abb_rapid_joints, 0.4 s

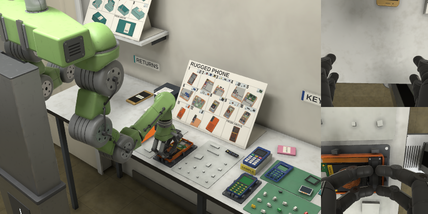R joints -8 -23 49 75 134 128 -38, 422 -148 27, -2 0 -100, -100 -1 2, 2, tips 18 -9 131, 18 9 131, -18 9 131, -18 -9 131. L joints 19 1 74 31 130 134 -159, 531 357 164, 0 0 -100, 0 -100 0, 126, tips 18 74 147, 18 -74 147, -18 -74 147, -18 74 147. Torso joints 781. Base. Camera -617 -1088 1077, 63 59 -50, 66 -75 -3
T_ROB_R: MoveAbsJ [-8.3,-23.0,49.3,74.9,134.4,127.8,-37.9], vmax, fine, tool0;
T_ROB_R: g_MoveTo 2.4;
T_ROB_R: Set_thumb [18.4,-9.1,130.6];
T_ROB_R: Set_index [18.4,9.3,130.5];
T_ROB_R: Set_middle [-18.4,9.1,130.7];
T_ROB_R: Set_ring [-18.4,-9.1,130.7];
T_ROB_L: MoveAbsJ [19.4,0.6,74.4,30.9,130.0,134.4,-159.4], vmax, fine, tool0;
T_ROB_L: g_MoveTo 126.1;
T_ROB_L: Set_thumb [18.4,74.0,146.6];
T_ROB_L: Set_index [18.4,-74.1,146.5];
T_ROB_L: Set_middle [-18.4,-74.1,146.5];
T_ROB_L: Set_ring [-18.4,74.1,146.5];
Set_torso [781.4];
Set_base [0.0,0.0,0.0];

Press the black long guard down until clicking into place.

T_ROB_R: MoveAbsJ [-8.2,-22.6,46.6,75.6,136.8,123.6,-35.4], vmax, fine, tool0;
T_ROB_R: g_MoveTo 0.0;
T_ROB_R: Set_thumb [18.4,-6.4,129.2];
T_ROB_R: Set_index [18.4,3.8,128.8];
T_ROB_R: Set_middle [-18.4,3.9,129.1];
T_ROB_R: Set_ring [-18.4,-3.9,129.1];
T_ROB_L: MoveAbsJ [19.4,0.8,74.2,30.9,130.1,134.3,-159.3], vmax, fine, tool0;
Set_base [0.1,0.0,0.0];
